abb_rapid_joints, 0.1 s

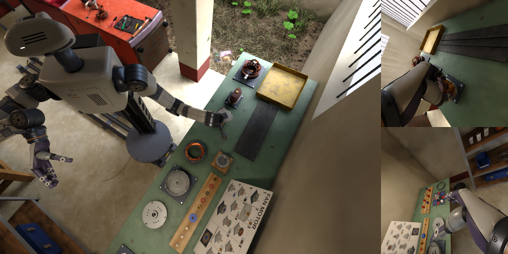R joints 94 41 -70 144 -128 98 -7, 456 -53 446, 53 73 -43, 66 -67 -33, 96, tips 15 -12 123, 21 106 124, 4 106 125, -13 107 122, -28 104 102. L joints -5 20 55 114 -23 -115 41, 178 632 130, -20 -11 -98, 38 -92 2, 23, tips 15 -21 124, 15 -73 125, 6 -44 67, -10 -41 60, -22 -40 55. Torso joints 763. Base. Camera 590 453 1082, -39 -1 -92, 8 100 -5
T_ROB_R: MoveAbsJ [93.6,40.8,-70.3,143.8,-128.4,98.4,-7.3], vmax, fine, tool0;
T_ROB_R: g_MoveTo 96.0;
T_ROB_R: Set_thumb [14.9,-12.0,123.1];
T_ROB_R: Set_index [21.1,105.6,124.2];
T_ROB_R: Set_middle [3.9,106.3,125.3];
T_ROB_R: Set_ring [-12.5,106.7,121.6];
T_ROB_R: Set_little [-28.1,104.4,102.2];
T_ROB_L: MoveAbsJ [-4.8,20.2,55.4,114.0,-22.8,-115.2,41.0], vmax, fine, tool0;
T_ROB_L: g_MoveTo 22.7;
T_ROB_L: Set_thumb [14.9,-20.8,124.2];
T_ROB_L: Set_index [15.1,-73.3,125.4];
T_ROB_L: Set_middle [6.4,-43.9,67.4];
T_ROB_L: Set_ring [-10.4,-41.2,60.5];
T_ROB_L: Set_little [-21.8,-40.0,55.0];
Set_torso [763.3];
Set_base [0.0,0.0,0.0];

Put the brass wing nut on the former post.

T_ROB_R: MoveAbsJ [93.4,40.9,-70.4,143.9,-128.5,98.3,-7.3], vmax, fine, tool0;
T_ROB_L: MoveAbsJ [-2.2,20.5,54.9,112.6,-30.2,-115.8,27.8], vmax, fine, tool0;
T_ROB_L: g_MoveTo 7.6;
T_ROB_L: Set_thumb [15.2,-26.0,123.4];
T_ROB_L: Set_index [15.6,-68.1,124.7];
T_ROB_L: Set_middle [6.4,-43.9,67.5];
T_ROB_L: Set_ring [-10.6,-41.2,60.5];
T_ROB_L: Set_little [-21.4,-40.0,55.0];
Set_base [0.0,-0.1,0.0];
